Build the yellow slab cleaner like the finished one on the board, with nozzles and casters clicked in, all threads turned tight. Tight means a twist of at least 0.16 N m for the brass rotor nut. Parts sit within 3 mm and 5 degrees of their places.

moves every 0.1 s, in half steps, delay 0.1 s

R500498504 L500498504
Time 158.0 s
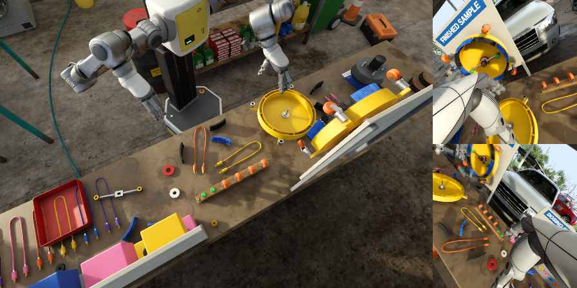C563 R434664378500600500574500433104t509490633i525612635m507613635r489613631e350669416 L552664409500600500426500567104t509510633i525388635m506387635r489387631e559628509

L498498502
L492500501496500504500
L481502496491498513500e502504500
L471502491485496524500e504502502
L460500486480494534500e509508505
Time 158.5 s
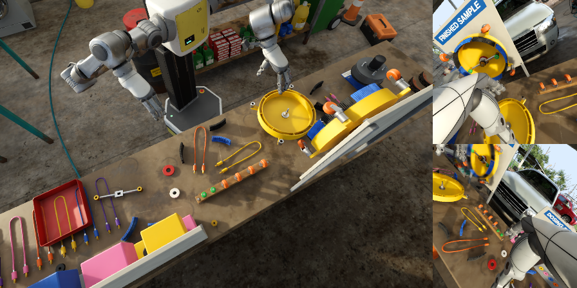C563 R434664378500600500574500433104t509490633i525612635m507613635r489613631e350669416 L550665408496600497425498567104t509510633i525388635m506387635r489387631e559628509

L450498483477490543500e513512507
L441490480474486555500e515512508
L433480479471480568500e517512512
R498498504 L429466480471474580500e520514514
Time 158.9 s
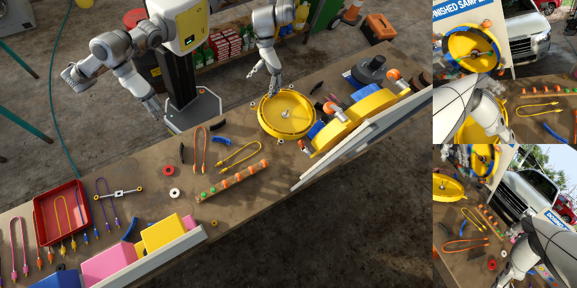C563 R434664378500600500574500433104t509490633i525612635m507613635r489613631e350669416 L538664403466592481423485563104t509510633i525388635m506387635r489387631e562629512

L433450479474468591500e522516518
L445434480477462603500e524518519
L466420482480456615500e527520523
L494408481486450626500e529522527
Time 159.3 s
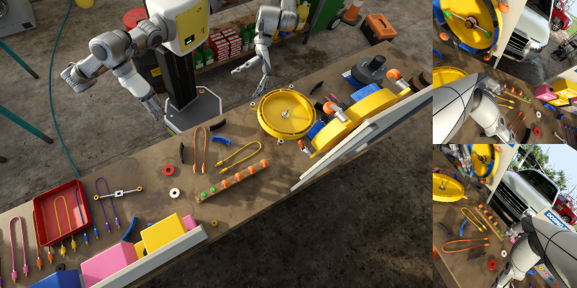C563 R434664378500600500574500433104t509490633i525612635m507613635r489613631e350669416 L522653397427550454432447551104t509510633i525388635m506387635r489387631e567631516

L528404481493446636500e529524527
L565410483498442643500e529526529
L605424486502438649500e530526531
L642452492507436654500e530526533
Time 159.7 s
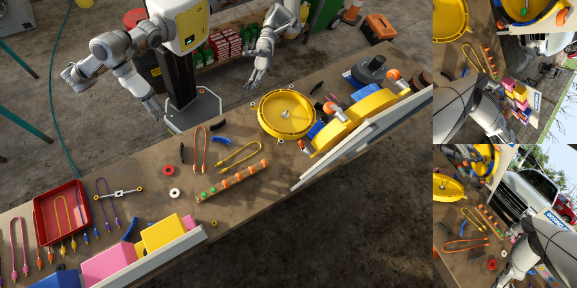C563 R434664378500600500574500433104t509490633i525612635m507613635r489613631e350669416 L525633391433484427479410538104t509510633i525388635m506387635r489387631e572634522

L669484501509432658500
L689516515510430660500
L695542533506430660500
L689568550499430659500
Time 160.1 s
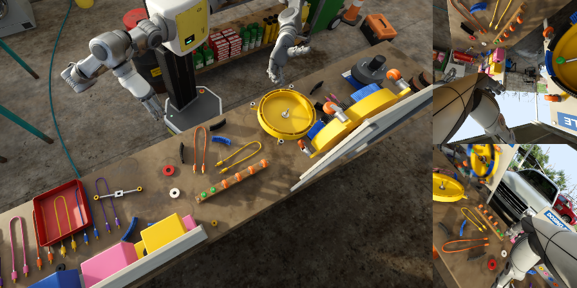C563 R434664378500600500574500433104t509490633i525612635m507613635r489613631e350669416 L565625389528463411566441546104t509510633i525388635m506387635r489387631e579638530

L674588567497430657500
L650606580497430651500
L623620591495428641500
L598630604498428629500
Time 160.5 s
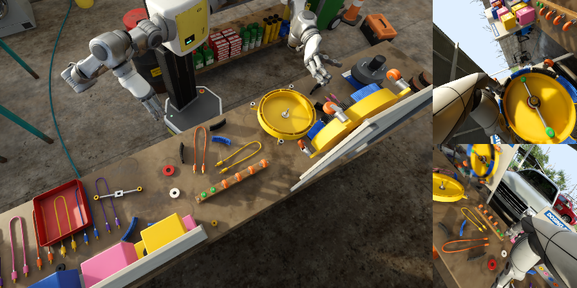C563 R434664378500600500574500433104t509490633i525612635m507613635r489613631e350669416 L604646402574531441556521580104t509510633i525388635m506387635r489387631e584645539

L584636622503428616500e524550552
L569632635509430600500e522552558
L556620643513438581500e519548564
L539602639515448565500e515542563
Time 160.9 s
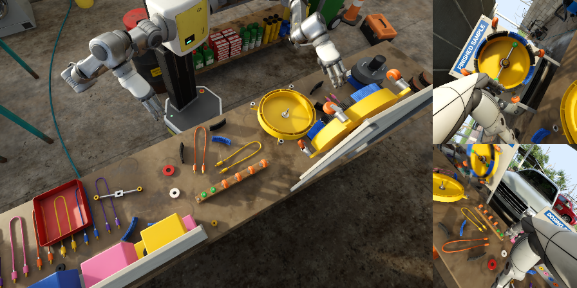C563 R434664378500600500574500433104t509490633i525612635m507613635r489613631e350669416 L622677427543587475480536591104t509510633i525388635m506387635r489387631e590656551

L526584628518456552500e510536555
L516564609517464540500e505522550
L507548586513474529500e504518536
L503532562510482521500e501516524
